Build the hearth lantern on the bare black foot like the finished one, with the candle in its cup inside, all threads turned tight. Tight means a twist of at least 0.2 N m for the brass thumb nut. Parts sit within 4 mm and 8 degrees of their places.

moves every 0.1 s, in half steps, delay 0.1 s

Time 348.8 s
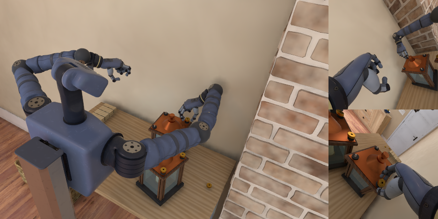C538 R546732532495600500401495515033t515523624i524571625m506571625r490540566l479540559e547690459 L460680541546588511415547478018t517476606i517430608m506456574r490460566l479461560e340674536

R501500498500502500500
R501500498500508500500t500504500i500496500m500495500
R500500500500526500500t500504500i500496500
R500500500500548500500i500496500m500499500e536512437
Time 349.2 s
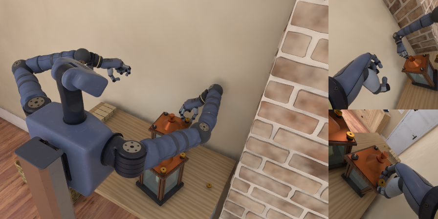C538 R546732532495600501402495518023t515528624i524566625m506566625r490540566l479540559e548690458 L460680541546588511415547478018t517476606i517430608m506456574r490460566l479461560e340674536

R500500497501574498500t501512497i499496499m500495498r500500499
R500500497500592500500t503525491i498489497m500489495r500500497l500500498e548506394
R498500496502596501500t505533485i497485494m500485493l501500497
R497500498502592501500t505527489i498487495m500488494r500500497
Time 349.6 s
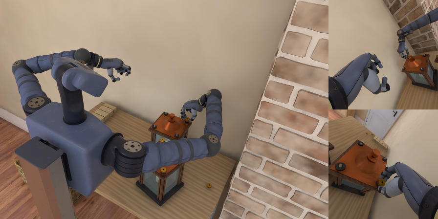C538 R546732532497600502424496564018t513531624i524565625m506563625r490540565l478540559e557692441 L460680541546588511415547478018t517476606i517430608m506456574r490460566l479461560e340674536

R494498498502586501500t506525490i498485495m499487494r500500497l501501498
R493498500502582501500t506523492i498486496m499488495r500500497l500500498
R493498500502580501500t506522492i498487496r500500497l500500498
R494500501501580498500t507520494i498489497m500490497r500500497l500500498
